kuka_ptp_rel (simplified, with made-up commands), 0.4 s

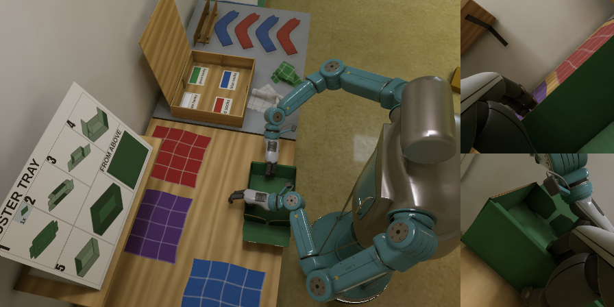R joints 80 36 -93 85 -59 46 110, 483 -66 23, -2 20 -98, -10 97 20, 19, tips 16 40 123, 21 73 125, 4 74 125. L joints 41 27 -63 107 -23 -73 74, 564 109 31, 50 3 -87, -87 -6 -50, 60, tips 16 -11 121, 21 -86 125, 4 -86 125. Torso joints 251. Base. Camera 467 628 1256, 13 -50 -85, -97 -25 0

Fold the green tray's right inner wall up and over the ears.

R: PTP_REL {A1 1.76, A2 -0.78, A3 -1.69, A4 0.63, A5 -1.91, A6 -0.34, A7 3.05}
R: GRIP(3.8)
R: SET_thumb({thumb_x -2.7, thumb_y -14.7, thumb_z 7.6})
R: SET_index({index_x 0.6, index_y 10.1, index_z 2.6})
R: SET_middle({middle_x -0.2, middle_y 4.0, middle_z 1.1})
L: GRIP(77.6)
L: SET_thumb({thumb_x 0.8, thumb_y -0.9, thumb_z 0.0})
